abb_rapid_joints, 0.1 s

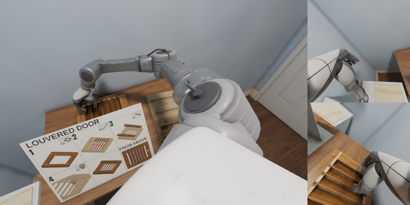R joints 49 52 -55 76 -97 53 151, 664 -228 89, -4 -13 -99, 60 79 -13, 28, tips 14 20 134, 17 81 136, 7 47 80, -11 43 71. L joints 82 79 -38 119 86 -98 58, 583 305 578, 0 0 -100, -100 0 0, 104, tips 9 10 133, 25 -112 135, 6 -113 135, -11 -113 131. Torso joints 876. Base. Head -54 50. Camera 102 -62 690, 38 -52 -77, -81 -59 0
T_ROB_R: MoveAbsJ [49.3,52.2,-55.2,75.8,-96.9,52.8,150.9], vmax, fine, tool0;
T_ROB_R: g_MoveTo 27.8;
T_ROB_R: Set_thumb [13.5,19.9,134.0];
T_ROB_R: Set_index [16.6,81.0,135.6];
T_ROB_R: Set_middle [6.9,46.6,79.8];
T_ROB_R: Set_ring [-11.0,43.4,71.3];
T_ROB_L: MoveAbsJ [82.2,79.1,-37.7,119.0,86.3,-97.7,58.2], vmax, fine, tool0;
T_ROB_L: g_MoveTo 103.7;
T_ROB_L: Set_thumb [8.8,10.0,133.1];
T_ROB_L: Set_index [24.9,-112.4,134.9];
T_ROB_L: Set_middle [6.5,-112.6,135.3];
T_ROB_L: Set_ring [-11.3,-113.3,131.3];
Set_torso [875.7];
Set_base [0.0,0.0,0.0];
Set_head [-53.9,49.9];

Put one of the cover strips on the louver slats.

T_ROB_R: MoveAbsJ [46.3,53.8,-52.3,77.9,-93.9,48.9,148.0], vmax, fine, tool0;
T_ROB_R: Set_thumb [13.3,19.8,134.0];
T_ROB_R: Set_middle [6.9,46.7,80.0];
T_ROB_R: Set_ring [-11.0,43.4,71.4];
T_ROB_L: MoveAbsJ [82.2,79.1,-37.7,118.9,86.2,-97.7,58.1], vmax, fine, tool0;
Set_base [0.1,0.1,0.0];
Set_head [-53.8,49.8];
